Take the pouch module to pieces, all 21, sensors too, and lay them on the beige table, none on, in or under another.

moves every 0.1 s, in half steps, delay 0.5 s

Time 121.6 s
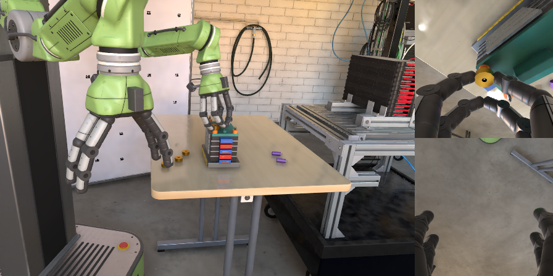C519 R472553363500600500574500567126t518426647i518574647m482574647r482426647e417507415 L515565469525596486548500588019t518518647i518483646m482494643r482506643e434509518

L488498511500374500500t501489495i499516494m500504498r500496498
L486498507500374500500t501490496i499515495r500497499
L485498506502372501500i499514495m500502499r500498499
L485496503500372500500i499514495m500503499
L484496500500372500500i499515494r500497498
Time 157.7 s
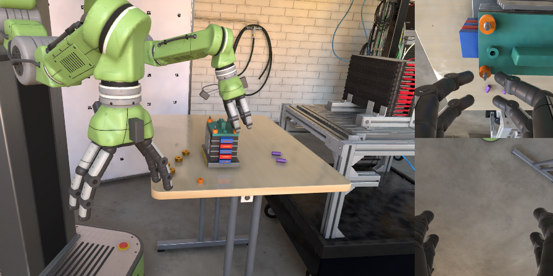C519 R472564363500600500574500567126t518426647i518574647m482574647r482426647e417519415 L531566473535594505487500599026t519521646i518479646m482479646r482520646e445516511

L497504503t500494500i500507500m500508500r500492500
Lt500497500i500502500m500502500r500498500
Lt500496499i500506498m500506498r500494498
Lt500492497i500511496m500511496r500490496
Lt500490497i500514495m500515495r500486495
Lt500491497
hold
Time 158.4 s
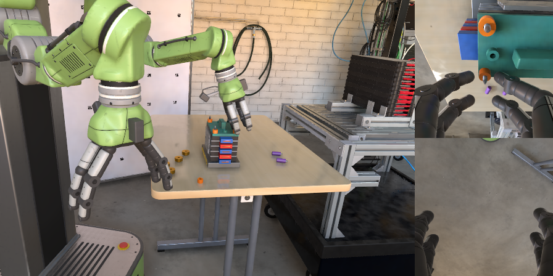C519 R471564363500600500574500567126t518426647i518574647m482574647r482426647e417519415 L531567473535594505487500599023t519520646i518481646m482481647r482518646e445517511

Lt500492497i500511496r500495498
hold
Lm500505498
Lt500492498
hold
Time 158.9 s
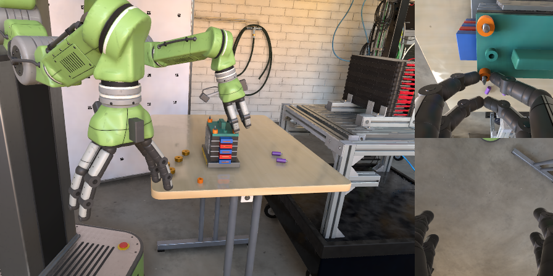C519 R472564363500600500574500567126t518426647i518574647m482574647r482426647e417519415 L531567473535594505487500599011t518514645i518487644m482494643r482507643e445517511

hold
L499498502
L499490502t500491497i500512496m500506498r500494498
L500474500
L495458496t500494498i500508497m500502499r500498500
L484454476t500498499i500505498m500498501r500502501
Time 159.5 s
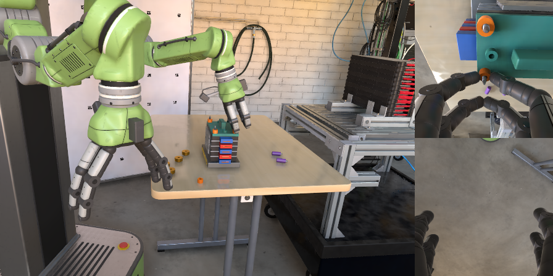C519 R472564363500600500574500567126t518426647i518574647m482574647r482426647e417519415 L531567473535594505487500599011t518514645i518487645m482494643r482507643e445517511

L470464449
L458498423500498500500
L449538408t500496499
L453580413502498501500
L460604427500498500500i500506498m500501500r500499500
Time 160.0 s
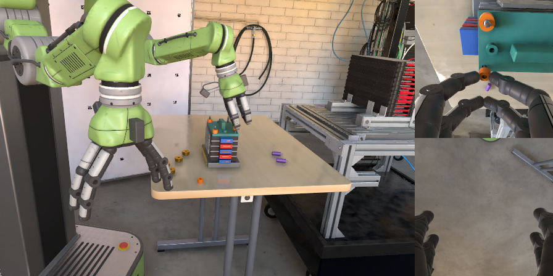C519 R472564363500600500574500567126t518426647i518574647m482574647r482426647e417519415 L531563473535594505487500599010t518513646i518487646m482494644r482507643e445516511

L465618442t500495498i500508497m500503499r500497499
L470614454497498500500t500494498i500510497m500504498r500496499
L480590470t500493497i500511496m500505497r500495498
L490562487t500492497i500512495m500506497r500494497
L494538498t500491497i500513495m500507497r500493497
